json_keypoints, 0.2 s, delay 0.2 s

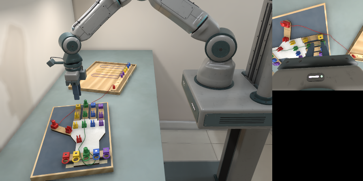R 642 51 106, 1 0 -100, 3 -100 0, 23. Base. Camera 389 839 569, 1 -87 -49, -100 0 -1
{"arm": {"points": [640.4, 51.7, 226.4, 641.2, 73.0, 106.3, 642.6, 29.7, 106.5]}, "base": [0.0, 0.0, 0.000]}

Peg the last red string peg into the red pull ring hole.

{"arm": {"points": [579.0, -51.2, 222.7, 582.0, -29.9, 102.6, 577.8, -73.0, 102.7]}, "base": [0.0, 0.0, 0.001]}
